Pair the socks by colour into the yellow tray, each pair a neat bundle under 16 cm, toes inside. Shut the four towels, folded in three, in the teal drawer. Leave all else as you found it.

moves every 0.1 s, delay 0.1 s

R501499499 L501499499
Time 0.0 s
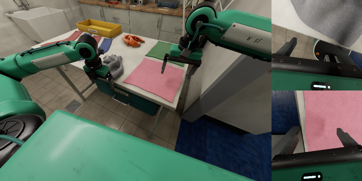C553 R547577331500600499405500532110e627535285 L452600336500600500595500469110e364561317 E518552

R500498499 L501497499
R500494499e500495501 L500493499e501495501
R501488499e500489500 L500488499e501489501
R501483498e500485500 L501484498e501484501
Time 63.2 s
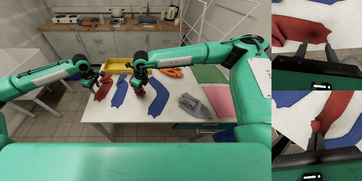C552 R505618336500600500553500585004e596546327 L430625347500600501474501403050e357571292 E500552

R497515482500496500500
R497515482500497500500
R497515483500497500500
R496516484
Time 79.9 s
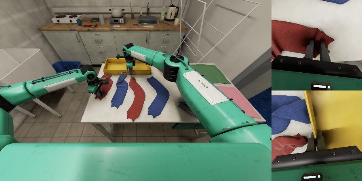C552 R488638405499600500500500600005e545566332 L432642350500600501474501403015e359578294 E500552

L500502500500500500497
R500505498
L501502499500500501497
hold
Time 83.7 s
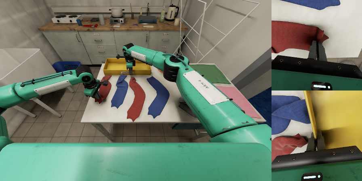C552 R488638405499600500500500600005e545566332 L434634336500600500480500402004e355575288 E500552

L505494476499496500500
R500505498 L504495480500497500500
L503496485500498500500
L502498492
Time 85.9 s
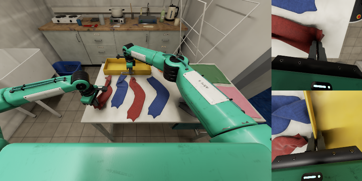C552 R488638405499600500500500600005e545566332 L436631322500600500486500401004e352575285 E500552

L502498494
L502498493
L501498493
L501498494
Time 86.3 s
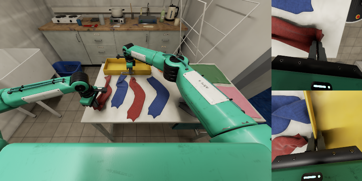C552 R488638405499600500500500600005e545566332 L436630320500600500486500401004e352574284 E500552

L501498494
L501498494
L501498494
L501498494e500497500
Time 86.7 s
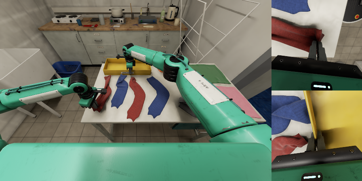C552 R488638405499600500499500600005e545566332 L436630318500600500486500401004e351574283 E500552

L501498493e500496500
L501497494
L501498494
L502498493
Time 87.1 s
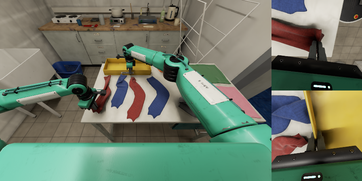C552 R488638405499600500499500600005e545566332 L436629315500600500486500401004e351573282 E500552

L502498493
L501498494
L501498494
L501498493
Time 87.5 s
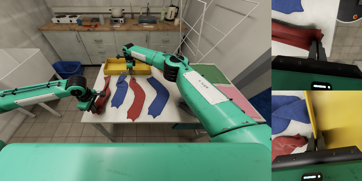C552 R488638405499600500499500600005e545566332 L437629313500600500486500401004e350573282 E500552

L501498493
L501498494
L501498494
L501498493
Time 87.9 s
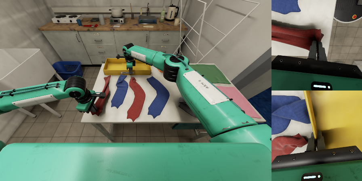C552 R488638405499600500499500600005e545566332 L437628310500600500486500401004e350573281 E500552

L501497493
L501497493
L501498493
L501498493
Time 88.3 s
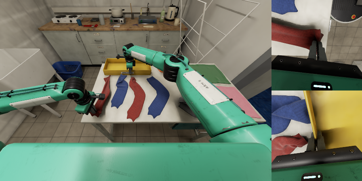C552 R488638405499600500499500600005e545566332 L437627308500600500486500401004e349573280 E500552

L501498494
L501498496
L501499497
hold
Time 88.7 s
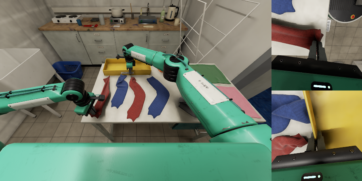C552 R488638405500600500498500600005e545566332 L437627306500600500486500401004e349572280 E500552

hold
L501499499
hold
hold
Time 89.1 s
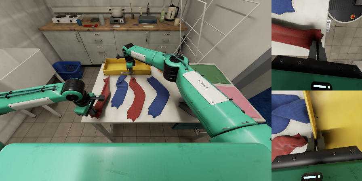C552 R488638405500600500498500600005e545566332 L437627306500600500486500401004e349573280 E500552

hold
hold
hold
L501499498499500500500
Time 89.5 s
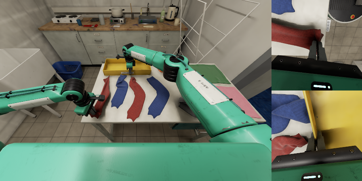C552 R488638405500600500498500600005e545566332 L437627306500600500486500401004e349573280 E500552

L501499497498500500500
L500499495497499501500
L500499494496499501500
L500498493495500500500
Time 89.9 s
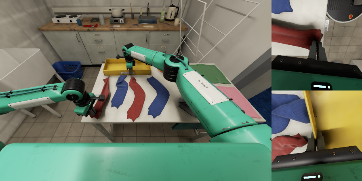C552 R488638405500600500498500600005e545566332 L437627305500600496487496401004e350573281 E500552

L500498492495500500500
L500499492496500500500
L500499492495500500500
L500499491495500500500
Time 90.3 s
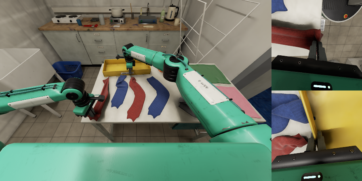C552 R488638405500600500497500600006e545566332 L437627302500599490486490401004e349573280 E500552

L500499492495500500500
R501504499 L500498492495500500500
L501498492495500500500
L501499491495500500500
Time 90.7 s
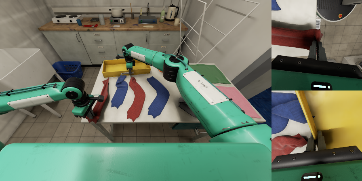C552 R488638405500600500497500600008e545566332 L437626299500599483486483402004e349573280 E500552

L500499491495500501500
L500499492495500501500
L500498492495500500500
L500498492495499500500
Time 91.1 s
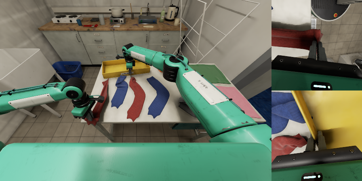C552 R488638405500600500497500600009e545566332 L436626296500597476486477404004e349573280 E500552

R502504499 L500499493496499500500
L500499494497500500500
L501499495
hold
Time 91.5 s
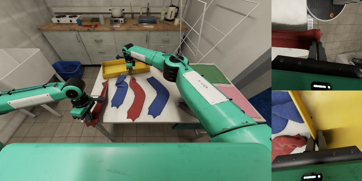C552 R488638405500600500497500600010e545567332 L436626294500596473487473405004e349573280 E500552

hold
L501500498499500500500
hold
L500499499
R501504500
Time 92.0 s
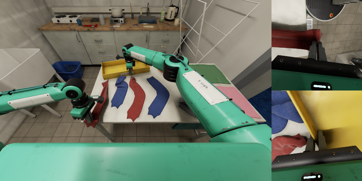C552 R488638405500600500497500600010e545567332 L436626294500596473487473405004e349573280 E500552

hold
hold
L501501502500500500500
L500503506502501500500
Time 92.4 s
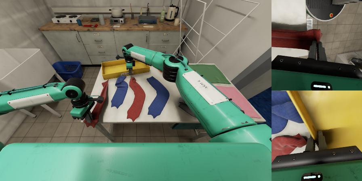C552 R488638405500600500497500600010e545567332 L436626294500596473487473405004e349573280 E500552

L499505511505503500500
L498506517507503500500
L498507520508503500500
L498507521508504500500
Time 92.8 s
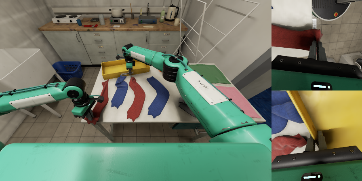C552 R488638405500600500498500600010e544567332 L435629300499598481483481403004e349574280 E500552

R502504499 L498507521508504499500
L498507521509504499500
L498507520509504500500e498498499
L498508519507504500500
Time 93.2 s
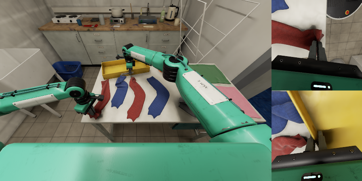C552 R488638405500600500498500600010e545567332 L434632310500600493477493403004e349574279 E500552

L498508517505504500500
L498508514502504500500
L499508512501503500500
L499509511500503500500
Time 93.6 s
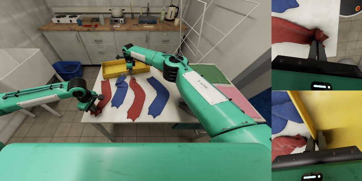C552 R488638405500600500498500600010e545567332 L433636317500600499471499404004e350575280 E500552

L498509510500503500500
L499509508501503500500
L500508505501502500500
L501505502
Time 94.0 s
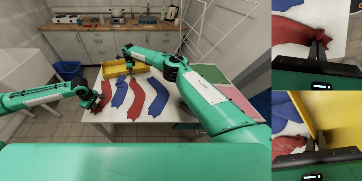C552 R488638405500600500498500600010e545567332 L432640321500600499467499406004e350576281 E500552

L501503500
L500502500500500500500
L500502500
R501505499
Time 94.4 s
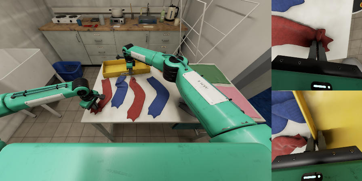C552 R488638405500600500498500600006e545567332 L431641322500600499466499406004e350576281 E500552

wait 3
L501501499
R501504499
hold
L501500499
hold
hold
L500500499500500500540
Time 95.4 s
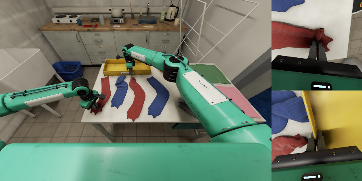C552 R488638405499600500498500600006e545567332 L431641322500600499466499406004e350576281 E500552

L499500495500500500540
L498501491500500500540
L497500489500500500523
L497499489
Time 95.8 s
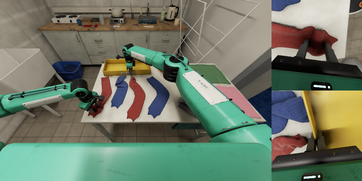C552 R488638405499600500498500600006e545567332 L430641318500600499466499406050e349576278 E500552

L499499493
hold
hold
L500500500
hold
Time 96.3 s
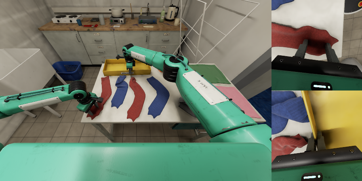C552 R488638405499600500498500600005e545567332 L430641317500600499466499406050e348575277 E500552

L501500499
hold
hold
L501494499
L501488500
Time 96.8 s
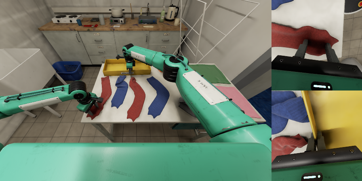C552 R488638405499600500498500600005e545567332 L430640317500600499466499406050e348575277 E500552

L500482501
L500478503
L501479510500498500500
L502482517500496500500
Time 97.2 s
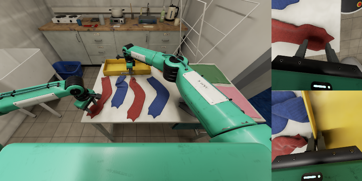C552 R488638405499600500498500600005e545567332 L430632319500600499467499406050e348573278 E500552

R502505499 L502487527500494500500
L502491534500492500500
L502492537500491500500
R502504499 L502493539500491501500
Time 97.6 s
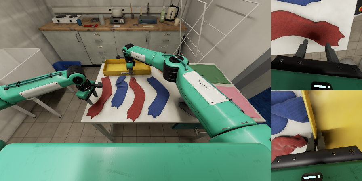C552 R488638405499600500498500600005e545567332 L430628333500600499478499402050e352573285 E500552

L502493539501491501500e514500522
L502493539501491500500e514498521
L502493539501491500500e515499521
L502493538501491500500e516500521
